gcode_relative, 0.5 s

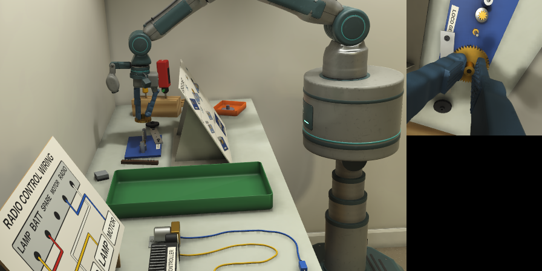R 750 76 113, 7 -1 -100, 99 7 7, 13. Base. Camera 548 1839 657, 0 -94 -34, -100 2 -5

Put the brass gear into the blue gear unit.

G91 G1 X1.5 Y-0.2 Z-25.4 A0.0 B1.8 C-1.3 S0.0
